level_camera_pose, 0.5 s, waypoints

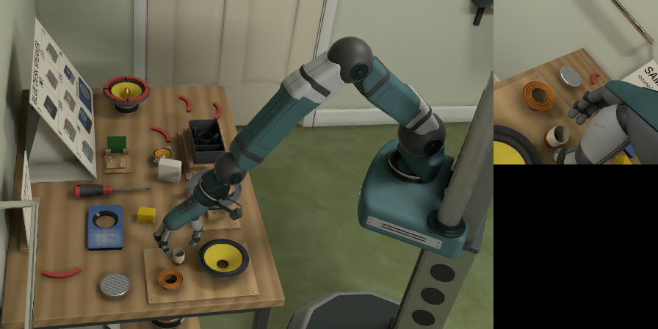R -33 1223 1152, 0 100 0, -95 0 -32, 47, tips 15 16 124, 24 77 125, 7 78 126. Base. Camera 1278, 7 64 77, 99 -10 0
R492806538500600500405500468047t500500500i500500500m500500500 B500500500

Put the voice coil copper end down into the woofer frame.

R492811537500600500406500467047
